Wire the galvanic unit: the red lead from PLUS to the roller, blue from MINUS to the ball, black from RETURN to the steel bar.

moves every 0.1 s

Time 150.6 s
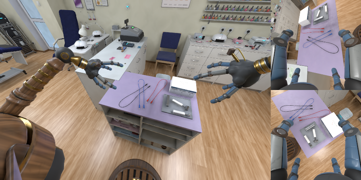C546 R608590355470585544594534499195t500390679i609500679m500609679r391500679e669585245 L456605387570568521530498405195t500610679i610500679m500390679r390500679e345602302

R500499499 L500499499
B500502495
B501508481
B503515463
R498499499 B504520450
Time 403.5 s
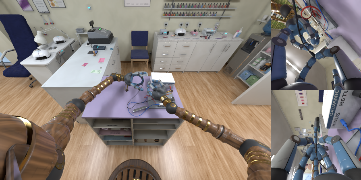C546 R533642410460500592435570471035t500473679i527500679m500527679r472500679e640631277 L517642420598501482499600500004t500511663i616500677m500488663r384500677e401629339

hold
hold
R492499500 L500499498
R484499502501500500500
R475500504
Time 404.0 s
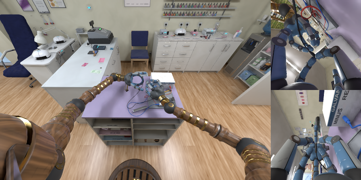C546 R529642411460500592435571472035t500473679i527500679m500527679r472500679e637632279 L517642420598500482500600500004t500511663i616500677m500488663r384500677e401629339

R469500504
R472499504
R480499502
R489499500
R495499499
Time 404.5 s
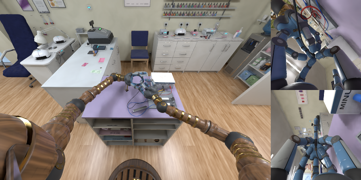C546 R517642413460500592435571472035t500473679i527500679m500527679r472500679e630634287 L517642420598500482500600500004t500511663i616500677m500488663r384500677e401629339

R498499499
hold
hold
Rt500505500i496500500m500495500r506500500
hold
Rt500506500i495500500m500495500r506500500
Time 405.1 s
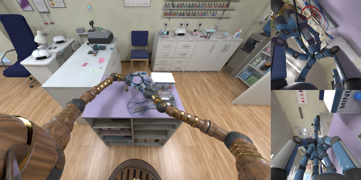C546 R517642413460500592435571472026t500477679i524500679m500523679r477500679e630635287 L517642420598500482500600500004t500511663i616500677m500488663r384500677e401629339

Rt500506500i495500500m500495500r506500499
Rt500506500i495500500m500495500r506500500
Rt500506500i495500500m500495500r506500500
Rt500506500i495500500m500495500r505500500
Rt500506500i495500500m500495500r506500500
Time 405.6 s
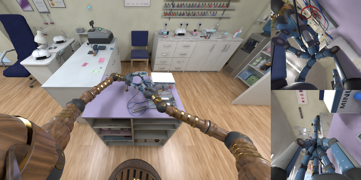C546 R517642413460500592435571472011t500486680i517500679m500516679r485500679e630635287 L517642420598500482500600500003t500511663i616500677m500488663r384500677e401629339

Rt500502500i495500500m500494500r506500500
R499499499t500500499i494500500m500494500r506500499
Ri494500500m500499499r501500499
R500499499t500505498i496500498m500495497r506500497
Rt500509496i492500494m500490494r512501493
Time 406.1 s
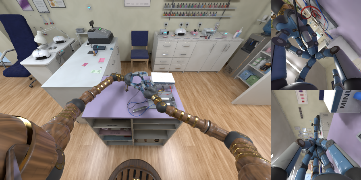C546 R517642413460500592435571472008t500486679i513500680m500514680r486500680e630635287 L517642420598500482500600500003t500511663i616500677m500488663r384500677e401629339

Rt500512494i488500491m500485491r517501490
Rt500509495i489500493m500488493r514500492
Rt500508496i490500494r513500493
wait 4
Lt500496497m500507495
Lt500499500m500501500
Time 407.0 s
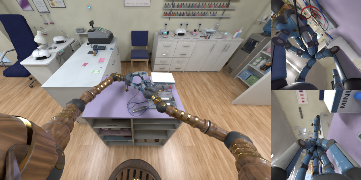C546 R517642413460500592435571472006t500488679i513500679m501513679r488500680e629635287 L517642420598500482500600500003t500511663i616500677m500488663r384500677e401629339

Lt500501500m500499500
Lt500502500m500498500
Rt500509495i488500493m499486492r514500492 Lt500503500m500497500
Rt500508495i490500494m499488493r513500493 Lt500504500i502500499m500496500r498500499
Lt500510500i513500493m500491500r486500493
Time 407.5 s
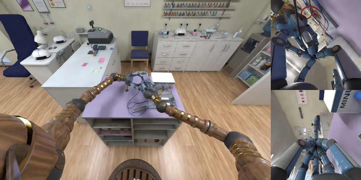C546 R517642413460500592435571472005t500488679i513500678m501513679r488500680e629635287 L517642420598500482500600500011t500516663i617500676m500485663r383500676e401629339

Rt500508496m499488494 Lt500510499i517500491r480500489
Lt500506500i521500487r480500488
Lt500501500i517500489r485500489
Li511500492r489500491
Li507500494
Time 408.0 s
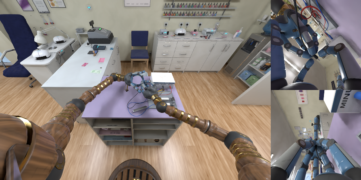C546 R517642413460500592435571472005t500488679i513500678m501513679r488500680e629635287 L517642420598500482500600500026t500523663i643500660m500478663r357500660e401629339

hold
Li503500497r498500498
Li503500497
L498499499i503500497e505503499
L493499500i503500497e506506497
L487499501i503500497e503504497
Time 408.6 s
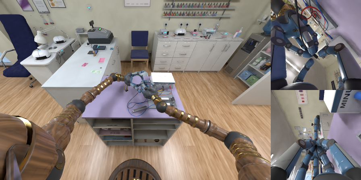C546 R517642413460500592435571472005t500488679i513500678m501513679r488500680e629635287 L516642420598500482500600500026t500523663i639500664m500478663r354500658e402631338

L477499503i503500497e497499498
L465499505e493496499
L460499506500500500500i505500496e490493500
L462499506e491492502
L471498504i505500496e496493503
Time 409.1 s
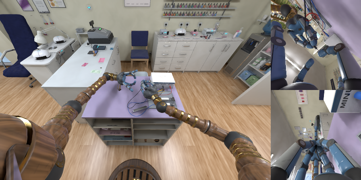C546 R517642413460500592435571472005t500488679i513500678m501513679r488500680e630635287 L498642423598500483500600500026t500523663i640500663m500478663r354500658e396629336

L483498502i505500496e500495503
L493499499i504500496e502496504
hold
Li504500496
L501499499
hold
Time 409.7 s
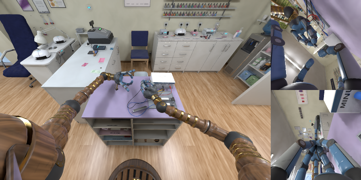C546 R517642413460500592435571472005t500488679i513500678m501513679r488500680e630635287 L493642424598500482500600500026t500523663i642500661m500478663r354500658e395628336

Lt500504503i503500497m500496503r501500501
Lt500522514i494500504m500478514r510500508
Lt500553520i481500512m500453519r522500515
Lt500570514i473500515m500432514r531500519
Lt500558502i479500510m500438503r526500514
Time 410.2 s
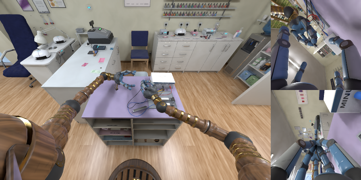C546 R517642413460500592435571472005t500488679i513500678m501513679r488500680e629635287 L493642424598500482500600500145t500586684i618500677m500421684r379500674e395628336

Lt500536495i487500504m500457496
Lm500479496
hold
hold
Lr501500500
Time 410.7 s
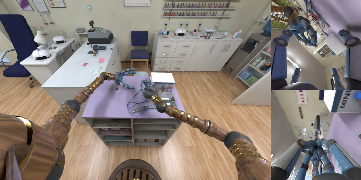C546 R517642413460500592435571472005t500488679i513500678m501513679r488500680e630635287 L493642424598500482500600500195t500610679i610500679m500390679r389500679e395628336

R502499499 L500497498t500491500i494500500m500506500r506500500
R505498499 L500494498t500487500i489500500m500511500r512500500
R513496499501498500500 L500491496498501501500t500488500i489500500m500511500r511500500
R522494500501495500500 L501487493494502504500t500492500i489500500m500510500r511500500
R532491501500492500500 L503485488489504508500t500495500i489500500m500511500r511500500
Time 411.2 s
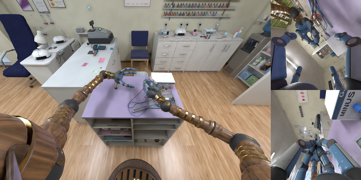C546 R522641413457499590436571470005t500488679i513500678m501513679r488500680e634633284 L493639423598502481497600495172t500595679i597500679m500403679r403500679e393627336

R540489502500488500500t500510494i488500493m499486492r515500491 L505488483484506512500t500496500i489500500m500511500r511500500e492478511
R544488503500485500500t500511494i486500492m499484491r516500490 L507492481479507516500t500495500i489500500m500511500r511500500e493471515
R546489503500484500500r517500490 L508494482476507520500t500494500i489500500m500511500r511500500e497466519
R542490502500485500500t500511494m499484490 L507496484475506523500t500493500i489500500m500511500r511500500e500462521
R536491501500489500500i486500492 L507497484475504525500t500492500i489500500m500511500r511500500e502460521
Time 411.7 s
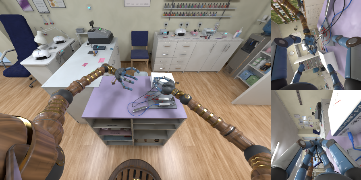C546 R546635415434499575447571454005t500488679i513500678m501513679r489500679e642631270 L496636412589525463459579455144t500585679i578500679m500422679r422500679e387611343

R526493500500494501500t500509495i488500493m499486492r515500492 L507497484476501526500t500491500i489500500m500511500r511500500e504461520
R515495499t500510494i486500492m499485491r516500491 L507498484478499527500t500491500i489500500m500511500r512500500e506459519
R506497499500499500500t500508496i490500495m499488494r512500493 L507498484480497528500t500491500i488500500m500512500r512500500e507458518
L507498483481495529500t500491500i488500500m500512500r512500500e509457517
L507499483482493529500t500490500i488500500m500512500r512500500e510455515
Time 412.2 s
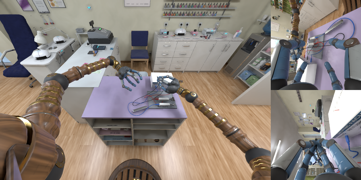C546 R551633415431499572448571451005t500488679i513500679m501513679r488500680e642633268 L500636403571551452435523428112t500571679i561500679m500439679r440500679e388588352

Rr513500493 L507498483484491529500t500488500i488500500m500513500r513500500
L508498483486488530500t500488500i487500500m500513500r513500500
R500498499 L508499483488486530500t500488500i487500500m500513500r513500500
L508499482491484530500t500488500i487500500m500513500r513500500e520452510
L508499482493482529500t500488500i494500500m500506500r506500500e521448507
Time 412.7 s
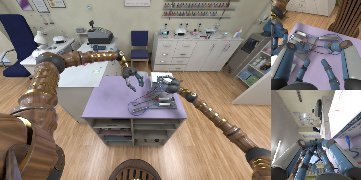C546 R551633415431499572448571452005t500488679i513500679m501513679r488500680e643632268 L503637394548574453459472413074t500552679i542500679m500458680r459500679e394562357

L508499482494480528500t500488500i494500500m500506500r505500500e524450505
L507500482496478527500t500491500i498500499m500502499r502500499e527451503
L508500482498477526500t500497499i492500498m500508498r508500498e530451500
L508500481500475524500t500498500i499500500m500501500r501500500e533451498
L508501481503474523500t500498499i498500499m500502499r502500499
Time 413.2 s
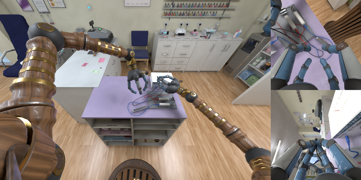C546 R551633415431499572448571452005t500488679i513500679m501513679r488500680e642633268 L507639385524591466519461410058t500541679i536500678m500464679r464500678e408533357

L507501481505473521500t500492498i493500497m500508497r507500497
L507502481506473518500t500497500i501500500m500499500r498500500e540457490
L506501483507474515500t500498499i496500499m500504499r504500499e541461488
L506501485507475513500t500502501i505500502m500494502r495500502e532473490
L505503484507477510500t500501501e517490496
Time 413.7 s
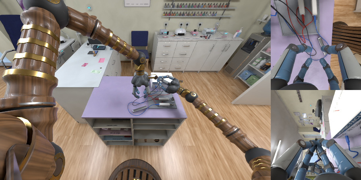C546 R551633415431499572448570452005t500488679i513500679m501513679r488500680e642633268 L510641377507599485570484430053t500538678i535500678m500465678r465500678e428509351

L505504484508478508500e508499501
L505506482508479507500e509502503
L508512475508481505500e516503503
L510518473507484503500e519508505
L507521482504491502500e510518511
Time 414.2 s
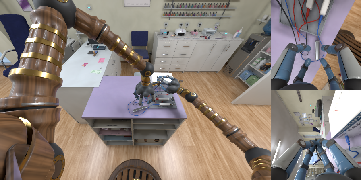C546 R551633415431499572448571452005t500488679i513500679m501513679r488500680e642632268 L515648366500600500591500458056t500538679i538500679m500462679r463500679e435509352

L502520492e500526514
L498514498e495523512
L498507499e494516508
L499502498e497509504
L499500498e500504502
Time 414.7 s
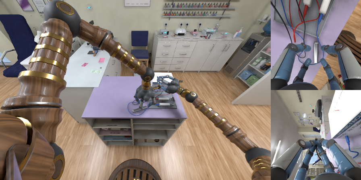C546 R551633415431499572448571452005t500488679i513500679m501513679r488500680e642632268 L515653365499600500591501458056t500538679i538500679m500462679r463500679e434517356

hold
hold
hold
hold
R498499499 L498500500
R497499499
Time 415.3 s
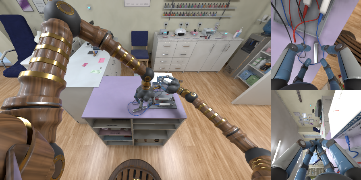C546 R551633415431499572448570452005t500488679i513500679m501513679r488500680e642633268 L515654365499600500591501458056t500538679i538500679m500462679r463500679e434517356

L498499499
hold
hold
L495505497t500499500i499500500m500501500r501500500e492513505
L490513496t500497499i497500499m500504499r503500499e484524509
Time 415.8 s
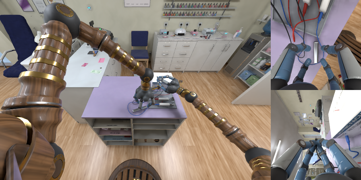C546 R551633415431499572448571452005t500488679i513500679m501513679r488500680e642632268 L514654365499600500591501458056t500538679i538500679m500462679r463500679e432519357

L488522496500499499500t500492497i489500496m500512496r511500496e479536513
L489527495t500498499i497500499m500503499r503500499e478544514
L492525496t500494498i491500497m500508497r508500497e483543512
L497519498t500504502i505500502m500494502r495500502e493527507
L499511499
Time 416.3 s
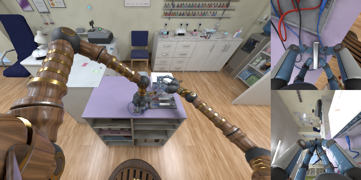C546 R551633415431499572448571452005t500488679i513500679m501513679r488500680e642632268 L510668363500600500591500459046t500533678i531500677m500468677r469500677e424537362

L500506499500500500500r493500503
hold
Li501500501r499500501
L498499499t500498500i499500501m500502501r502500500
Lt500495500i496500501m500504501r505500500
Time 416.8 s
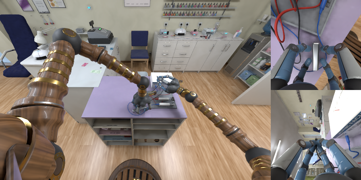C546 R551633415431499572448571452005t500488679i513500679m501513679r488500680e642632268 L510668363500600500591500459051t500535679i535500679m500465679r465500679e424538363

Li495500500r505500500
Lt500495500i494500500m500506500r505500500
Lt500495500i494500500m500506500r505500500
Lt500495500i494500500m500506500r506500500
Lt500501500i499500499m500502499r506500500
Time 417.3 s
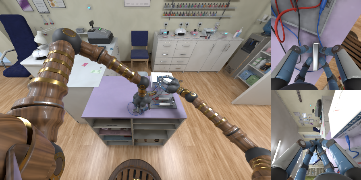C546 R551633415431499572448571452005t500488679i513500679m501513679r488500680e642632268 L510668363500600500591500459039t500529679i529500680m501471680r471500679e424538363

Lt500498499i496500498m499504498r502500499
Lt500490496i484501493m499516493r514500493
Lt500481491i473501486m499527486r525499486
Lt500477488i467501481m499533481r532499481
Lr529497482
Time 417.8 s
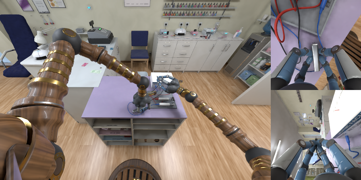C546 R551633415431499572448570452005t500488679i513500679m501513679r488500680e642632268 L510669363500600500591500459025t500524678i521493676m505479676r479506676e424538363

Li474507484m495525484r525494484
hold
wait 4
L500498499
hold
hold
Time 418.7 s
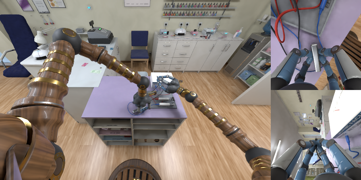C546 R551633415431499572448571452005t500488679i513500679m501513679r488500680e642632268 L510668363500600500591500459023t500523677i518491675m506481675r481509675e424538363

hold
L499498499
L499496499i477510485r523490486
R500499495 L499491499
R500500490 L498485499500501500500
R502501478501499500500 L497478502500504500500
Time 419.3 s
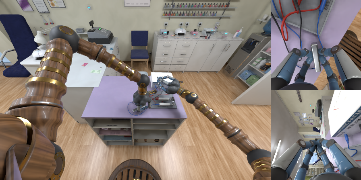C546 R551633412431499572448571452005t500488679i513500679m501513679r488500680e643632266 L510663363500600500591500458023t500523677i518491675m506481675r481509675e423536362

R503502466500497500500 L496474505500508500500e493486495
R505503455500494499500t500509495i489500494m499487493r514500492 L496476507500518500500e487500498
R506505447500491499500t500510494i487500493m499485492r515500491 L496482508500527500500e482515501
R503507444500490500500t500511494i486500492m499484491r517500490 L495487509500530500500e487511500
R498507444500489500500t500512493i485500491m499483490 L495487510501531500500
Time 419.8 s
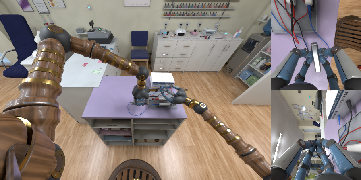C546 R554637385423499563455571446005t500489679i513500679m501513679r489500680e646636245 L508653368500600500564500423023t500523677i518491675m506481675r481509675e415535360

R492507444500488500500 L495488510501531501500
R485507446500488499500 L495488510500531501500
R475508451500488499500 L494489510500531500500e494502499
R464509457500488500500 L494489511500531500500e496501499
R455509465500489500500 L494489512500531501500e494501499
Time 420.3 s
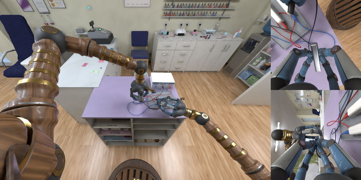C546 R540642358412499547466571438005t500489679i513500678m501513679r489500680e645638230 L505647375500600500509500400023t500523677i518491675m506481675r481509675e411535359

R450508474500491499500 L494489511499531500500e496505500
R455506490500494499500 L494489511499527500500e496505500
R465503504 L494490511500521500500e495502499
R479501509 L495492509500512500500
R490500507 L497494506500505500500m496524485r522489486
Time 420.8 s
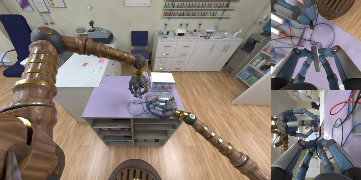C546 R522644356409500541471571436005t500489679i513500678m501513679r489500680e643640239 L503642381500600499470499405023t500523677i518491675m506481675r481509675e408536358

Rt500510494i488500493m499486492r515500491 L499496502
Rt500508495i490500494m499488493r513500492
hold
Rr513500493
L499499499501500500500
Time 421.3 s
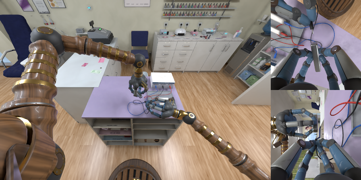C546 R522644357409500541471571436005t500488679i513500678m501513679r488500680e643640240 L503642381500600499469499405023t500523677i518491675m506481675r481509675e407536358

hold
hold
R500499499
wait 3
R497499502501501501500
R495499504501502501500
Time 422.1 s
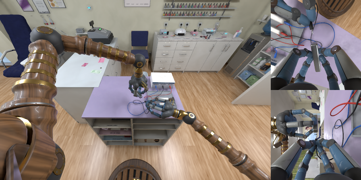C546 R522644357409499541471571436005t500488679i513500678m501513679r488500680e642641240 L503642381500600500469500405023t500523677i518491675m506481675r481509675e407536358

R493499506502503501500
R492499507503503502500
R494499506502502502500
R496499503501502501500
R498500501 L499499499
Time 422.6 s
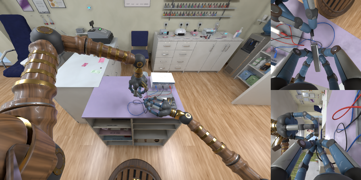C546 R519644361411495545466573440005t500488679i513500678m501513679r488500680e637646241 L503642381500600500469500405023t500523677i518491675m506481675r481509675e407536358

hold
hold
hold
R498498499500500499500 Lt500481489i477511485r522488486
R497498501499500499500
